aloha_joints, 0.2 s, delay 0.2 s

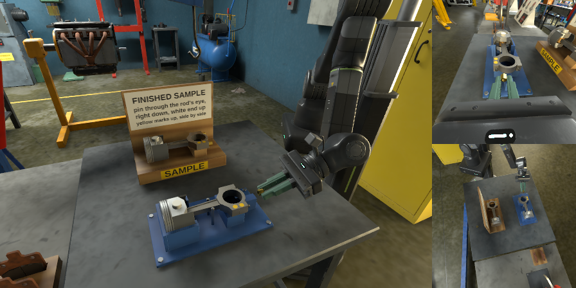R joints -83 52 100 -103 55 -40, 289 565 71, 84 34 -43, 44 -89 16, 12. Torso joints 418. Base. Camera 350 1003 465, 12 -85 -52, -99 -14 1
[-1.455, 0.914, 1.743, -1.798, 0.955, -0.702, 0.11, 0.418, 0.000, 0.000, 0.000]

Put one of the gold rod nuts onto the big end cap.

[-1.423, 0.971, 1.688, -1.885, 0.938, -0.748, 0.00, 0.418, 0.000, 0.000, 0.000]
